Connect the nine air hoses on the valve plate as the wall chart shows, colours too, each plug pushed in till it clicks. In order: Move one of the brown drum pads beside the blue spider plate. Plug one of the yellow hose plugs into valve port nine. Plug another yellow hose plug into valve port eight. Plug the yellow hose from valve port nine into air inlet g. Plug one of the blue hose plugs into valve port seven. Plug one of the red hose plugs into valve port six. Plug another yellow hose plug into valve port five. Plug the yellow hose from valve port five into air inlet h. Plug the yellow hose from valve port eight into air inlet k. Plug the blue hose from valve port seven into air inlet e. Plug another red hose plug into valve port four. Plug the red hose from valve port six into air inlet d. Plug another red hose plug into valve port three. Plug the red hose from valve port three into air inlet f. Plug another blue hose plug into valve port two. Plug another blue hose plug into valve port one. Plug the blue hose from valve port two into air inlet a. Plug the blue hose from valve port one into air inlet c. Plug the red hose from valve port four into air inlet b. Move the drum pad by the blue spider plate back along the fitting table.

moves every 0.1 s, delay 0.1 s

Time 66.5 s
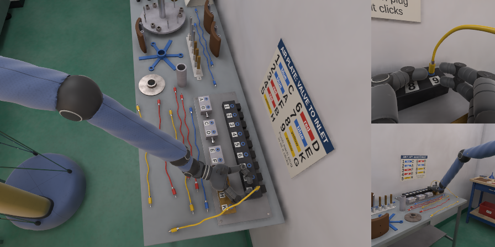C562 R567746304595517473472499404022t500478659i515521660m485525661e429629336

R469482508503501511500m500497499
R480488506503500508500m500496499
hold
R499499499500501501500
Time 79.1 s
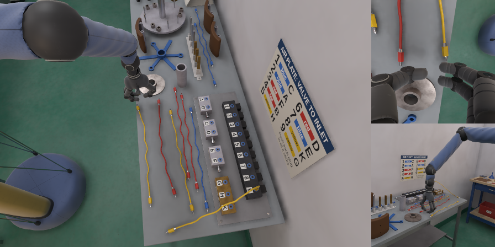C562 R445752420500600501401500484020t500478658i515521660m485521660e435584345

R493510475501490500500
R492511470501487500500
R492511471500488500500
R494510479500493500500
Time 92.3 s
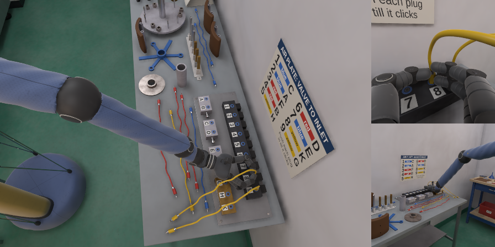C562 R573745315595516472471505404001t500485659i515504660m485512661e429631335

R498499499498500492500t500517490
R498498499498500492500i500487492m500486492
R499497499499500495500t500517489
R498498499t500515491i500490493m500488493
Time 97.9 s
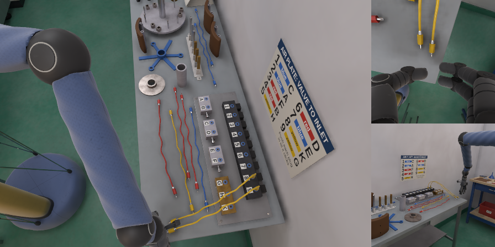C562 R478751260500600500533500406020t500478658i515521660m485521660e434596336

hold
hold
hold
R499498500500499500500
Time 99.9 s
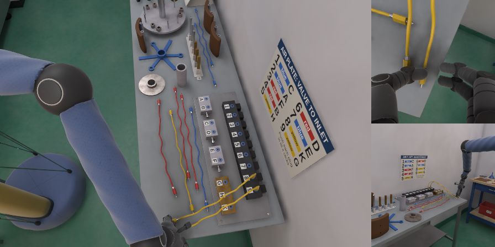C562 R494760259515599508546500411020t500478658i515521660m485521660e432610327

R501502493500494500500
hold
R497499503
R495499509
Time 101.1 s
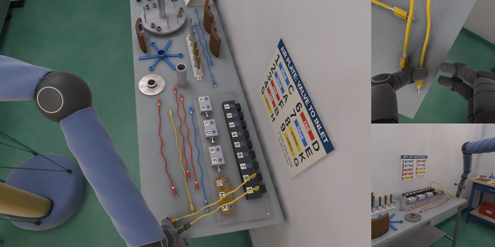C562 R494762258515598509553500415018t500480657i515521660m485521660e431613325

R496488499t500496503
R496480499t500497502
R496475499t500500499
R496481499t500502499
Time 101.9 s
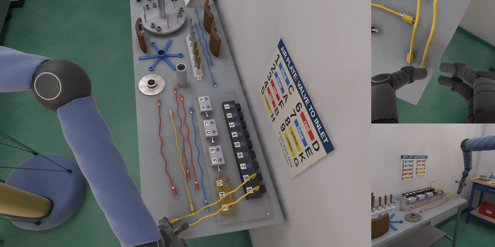C562 R492753257515598509553500415020t500478659i515521660m485521660e432606328

hold
hold
R499499501
hold
hold
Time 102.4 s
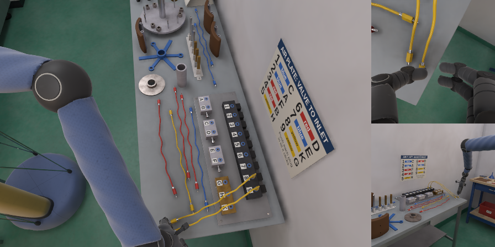C562 R492753257515598509553500415020t500478658i515521660m485521660e432607328

hold
R498502508499504501500
R496506514499509503500
R496508516498511503500
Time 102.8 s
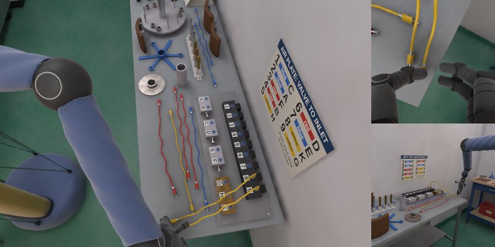C562 R492754260514599508549500413020t500478658i515521660m485521660e432606329

R496507514498510503500
R497506511
R497507506499502501500
R500505502
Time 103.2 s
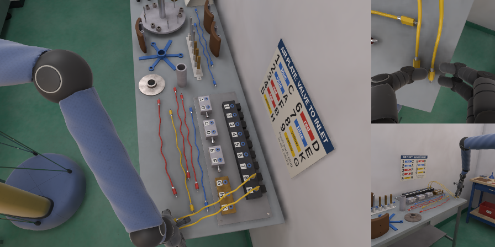C562 R491758264511599505539500408020t500478658i515521660m485521660e433603332

R503502498500499500500
R503500493500496500500
R503499490500493500500
R504499489500491500500
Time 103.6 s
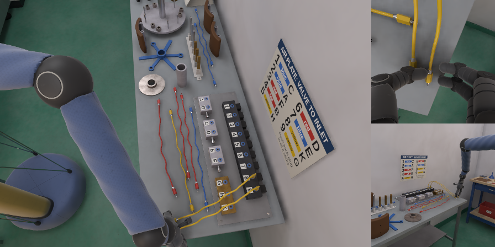C562 R492760262511599505543500409020t500478658i515521660m485521660e433606330

R504501488500490500500
R504502489500491499500
R504502490500492499500
R502500494500495500500
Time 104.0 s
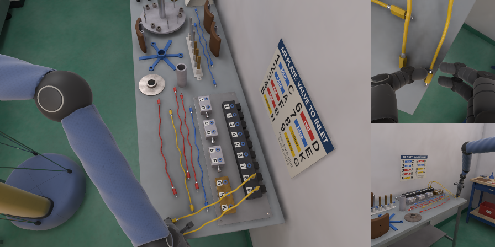C562 R495761257510599506555500416020t500478658i515521660m485521660e431612325

hold
R496499505
R495499509500500499500
R496501508
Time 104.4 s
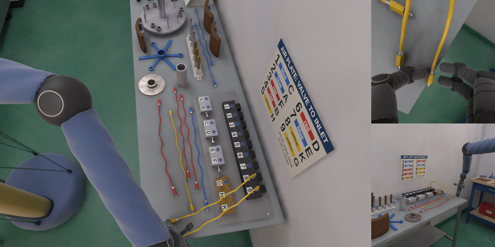C562 R494762257509599507557500418020t500478658i515521660m485521660e430614324

R497503504
hold
hold
hold
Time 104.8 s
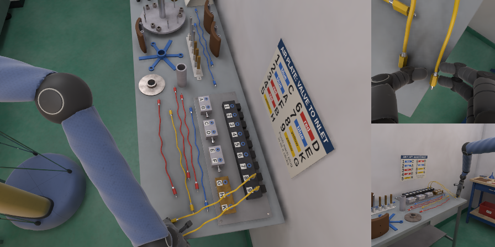C562 R494763258510599507557500418020t500478658i515521660m485521660e431613325

hold
hold
R499497500501503497500
R500496499503507494500
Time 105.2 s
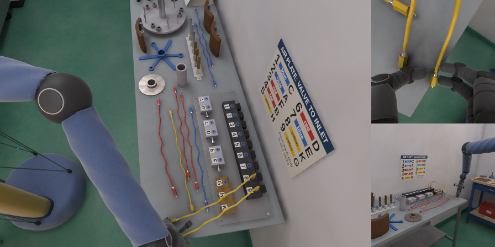C562 R494763258511599507557500418020t500478658i515521660m485521660e431613325

R501496500504508493500
R500496500504508494500t500504500i500496500m500495500
R500497501503505496500t500505500i500495500
R499499501i500495500m500495500
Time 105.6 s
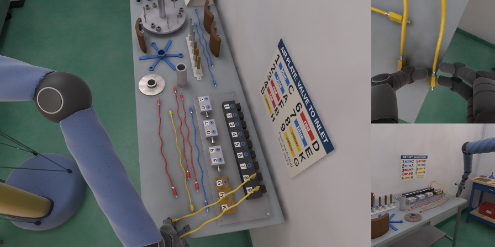C562 R495762258521597511547500412015t500481658i515518660m485517660e431613325

Rt500504500i500495500m500494500
Rt500503500i500495500m500495500
Rt500498500i500495500m500500499
Rt500498500i500495500m500501499
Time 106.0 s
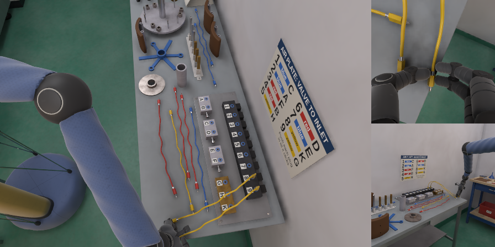C562 R495762258521597511547500412008t500483659i515513660m485514661e430613324

Ri500495500
Rt500502499i500499499m500498499
Rt500506497i500498498m500494498
Rt500510496i500496497m500492497
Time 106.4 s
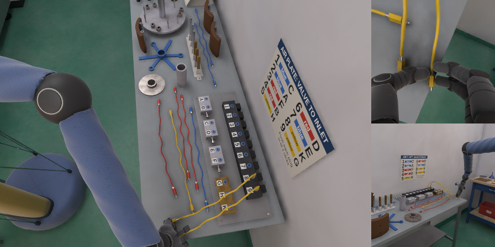C562 R495762258521597511547500412007t500482658i515509660m485514660e430613324

Rt500506497i500497498m500495498
R499498501t500504498i500498499
R499495501t500503499m500496499
R499492501
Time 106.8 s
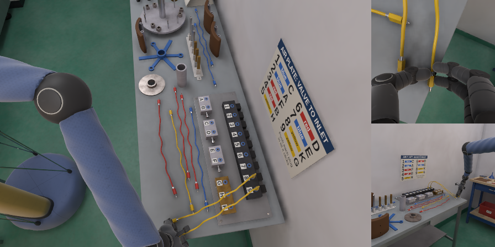C562 R495762258521597511547500412003t500485658i515508659m485513660e431613324

R499488501t500504498
R499485501
R499481501
R499481500
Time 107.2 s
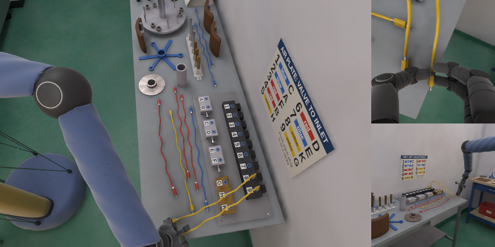C562 R495756258521597511547500411003t500485658i515508659m485512660e432608327

R500487501
hold
hold
hold
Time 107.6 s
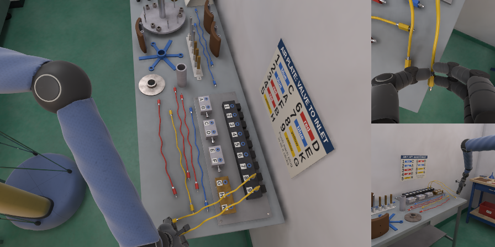C562 R495753258521597511547500412003t500485658i515508659m485512660e432607328

R498482501500502497500
R498466503499504494500
R500457506499506492500t500505498i500498499m500495498
R500457509499507491500i500497499
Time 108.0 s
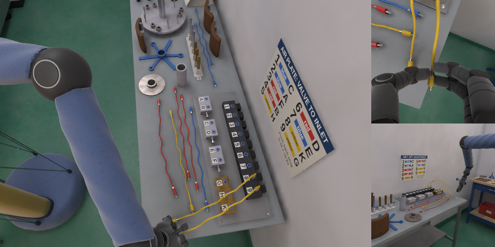C562 R495744259527596509543497410003t500485658i515508659m485512660e433601332

R503461514499508489500
R505467520498509486500t500506497i500496499m500494498e501463524
R506476525498509485500t500507496i500495498m500493497e499463520
R507482528498509484500i500496498e498468517
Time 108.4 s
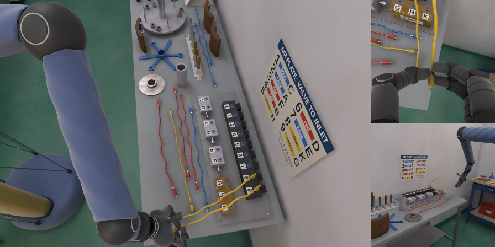C562 R498728265546589503529488405003t500485659i515507659m485512661e435584343

R507487529498509484500t500505498i500498499m500495498
R508491531498508484500t500505497i500498499m500494498
R509494532498508484500t500506496i500497498m500494497
R509495532498507483500t500506497i500497499
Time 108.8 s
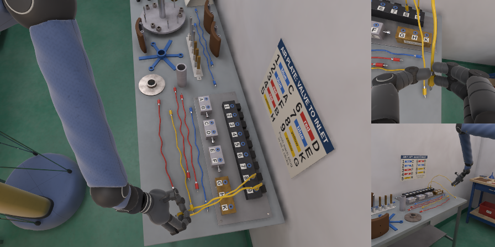C562 R502723278566575493513480403002t500485659i515507659m485512661e433570351

R509496533499506482500m500494497
R510498533499505482500i500497498
R510500533500505482500t500508496i500496498m500493497
R510501534500504482500t500508495i500495497m500492496
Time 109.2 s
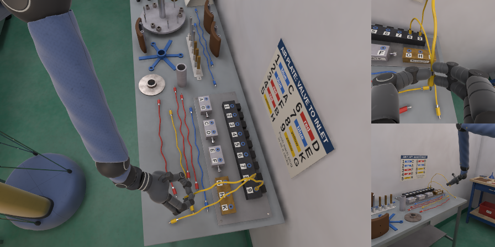C562 R508722292582555486499477403002t500485659i515507660m485512661e433566351

R511503533501503481500t500509495i500494497m500491496
R512505532502503481500t500510494m500490495
R513509530502503481500
R517511527503502481500i500494497
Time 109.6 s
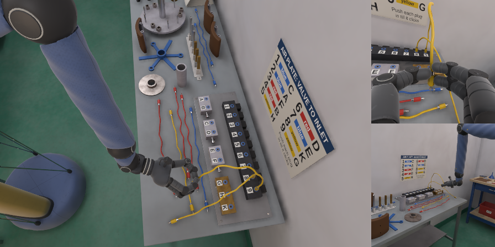C562 R514723307593532482488481403001t500485659i515506659m485512661e434572346

R522517519503502481500
R527523512503502482500
R530526504503501485500
R531524496503501488500
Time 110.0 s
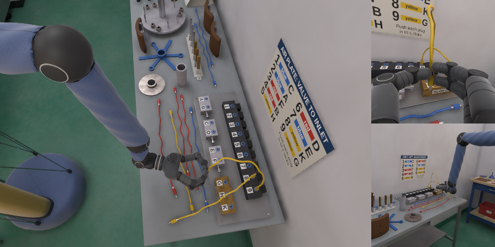C562 R525730314598508481482490402001t500485659i515506659m485512661e435595341

R530518493502501492500
R528511493501500496500
R526506493
R521504494
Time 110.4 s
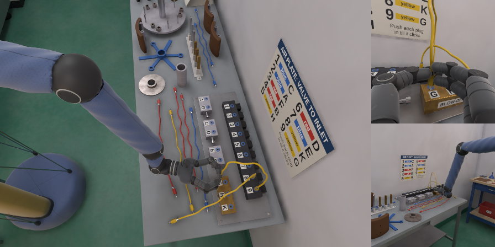C562 R538737312598498480480494402001t500485659i515506659m485512661e433615340

R512502495
hold
Ri500495497m500491496
Rt500507496i500497498m500494497
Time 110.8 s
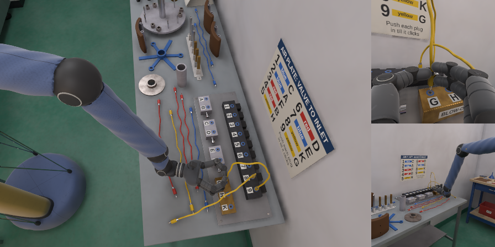C562 R543738311598498480480494402001t500485659i515506659m485512661e432618340

Rt500506497i500498499m500494498
hold
R499499498
hold
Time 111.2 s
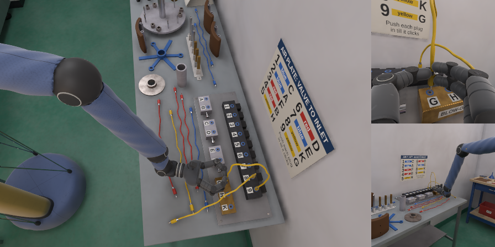C562 R543738310598498480480494402002t500485660i515506660m485512661e432618340

R499499498
hold
hold
hold
R498500500
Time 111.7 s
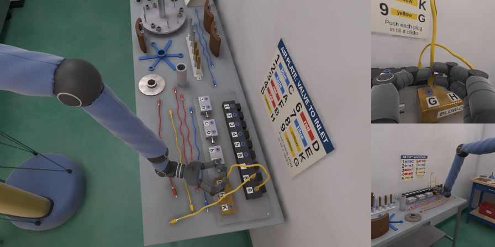C562 R543739310598498480480494402002t500485660i515506660m485512661e432618340

R498502501
R499502500
R500501499
R500501499
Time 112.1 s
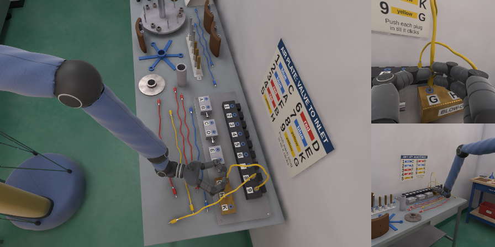C562 R543740310598498480480494402002t500485660i515506660m485512661e432620340

R500501500
R499501500
hold
R498500499
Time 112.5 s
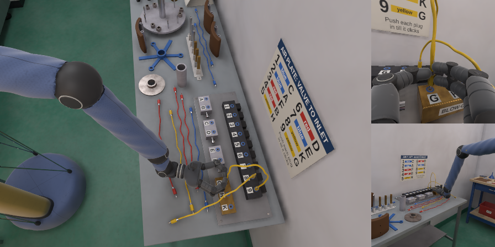C562 R544741310598498480480494402002t500485660i515507660m485512661e432621340

R499500499
R499501499
R498501499t500507496i500496498m500494497
Rt500508495
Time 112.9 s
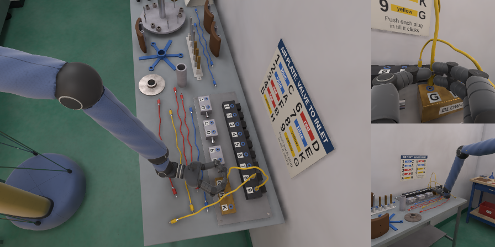C562 R544742310598498480480494402002t500485660i515507660m485511661e432622340

Rt500509495i500495497m500493496
Rt500509494i500494497m500492496
Rt500510493i500494496m500491495
Rt500511493i500493496m500490495
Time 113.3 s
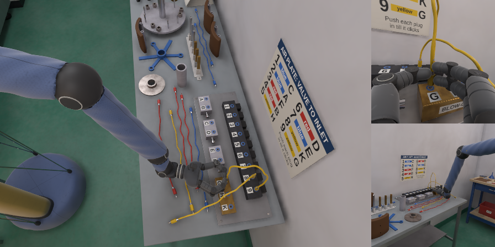C562 R543742310598498480480494402001t500485660i515506660m485511661e431622340

hold
hold
hold
hold
R499502499t500513492i500492496m500489495
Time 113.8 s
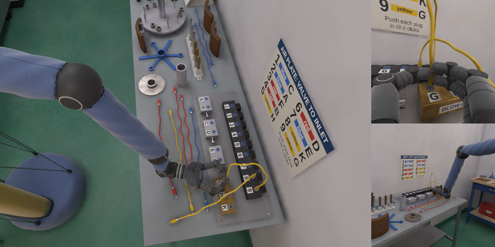C562 R543742310598498480480494402001t500485660i515506660m485511661e432622340

R498504499t500519487i500488492m500484491
R497506499500500501500t500520487i500487492
R497506499500500502500t500520486m500483490
R497508499500500503500t500520486
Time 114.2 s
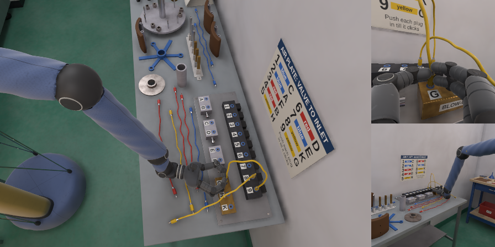C562 R543743310598499480480494402000t500486660i515504659m485511661e431623340

R497509499i500488492
R496509499499500502500
Ri500488492m500482490
hold
